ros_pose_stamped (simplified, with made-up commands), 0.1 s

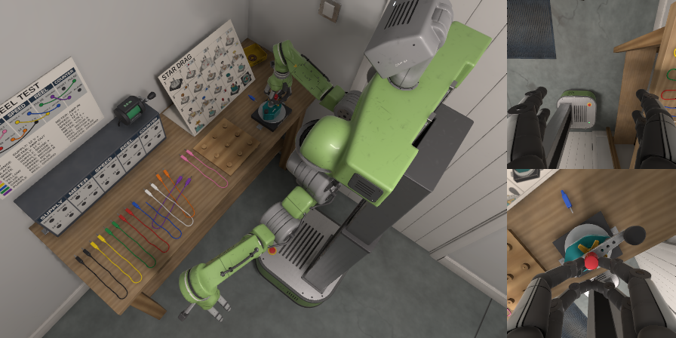R 448 -209 126, 0 0 -100, -49 -87 0, 16, tips 18 -16 146, 18 16 146, -18 6 142, -18 -5 142. L 151 567 152, 1 -1 -100, 100 0 1, 126, tips 18 74 147, 18 -74 147, -18 -74 147, -18 74 147. Base. Camera -26 639 1309, 26 -39 -88, -79 -62 4
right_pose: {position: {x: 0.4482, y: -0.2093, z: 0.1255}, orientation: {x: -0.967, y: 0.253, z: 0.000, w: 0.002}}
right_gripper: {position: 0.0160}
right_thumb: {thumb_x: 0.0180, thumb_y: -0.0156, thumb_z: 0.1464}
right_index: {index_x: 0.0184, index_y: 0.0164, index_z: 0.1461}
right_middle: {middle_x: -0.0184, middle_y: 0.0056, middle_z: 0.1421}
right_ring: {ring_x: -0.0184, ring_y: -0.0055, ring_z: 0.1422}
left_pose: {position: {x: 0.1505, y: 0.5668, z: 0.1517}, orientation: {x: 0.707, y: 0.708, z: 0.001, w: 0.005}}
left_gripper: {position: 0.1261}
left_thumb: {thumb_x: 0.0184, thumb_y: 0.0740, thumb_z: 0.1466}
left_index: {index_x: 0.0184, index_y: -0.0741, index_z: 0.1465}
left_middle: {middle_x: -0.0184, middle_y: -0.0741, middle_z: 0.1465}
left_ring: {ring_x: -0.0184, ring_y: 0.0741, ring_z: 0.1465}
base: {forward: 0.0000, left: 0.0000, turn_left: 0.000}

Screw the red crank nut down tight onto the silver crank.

right_pose: {position: {x: 0.4544, y: -0.2031, z: 0.1271}, orientation: {x: -0.879, y: 0.477, z: 0.000, w: 0.001}}
right_gripper: {position: 0.0014}
right_thumb: {thumb_x: 0.0181, thumb_y: 0.0025, thumb_z: 0.1384}
right_index: {index_x: 0.0184, index_y: -0.0084, index_z: 0.1352}
right_middle: {middle_x: -0.0184, middle_y: -0.0066, middle_z: 0.1356}
right_ring: {ring_x: -0.0184, ring_y: 0.0067, ring_z: 0.1357}
left_pose: {position: {x: 0.1506, y: 0.5667, z: 0.1519}, orientation: {x: 0.707, y: 0.708, z: 0.001, w: 0.005}}
